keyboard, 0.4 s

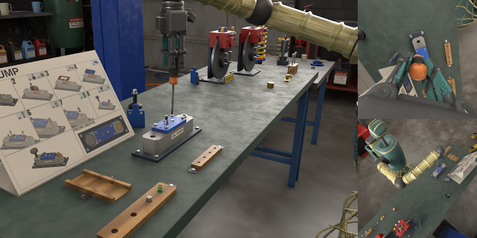R -17 208 1037, 0 100 0, 43 0 -90, 31. Camera 453, 0 36 93, 100 0 0

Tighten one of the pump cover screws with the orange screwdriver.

> d1 s1 e43 x8
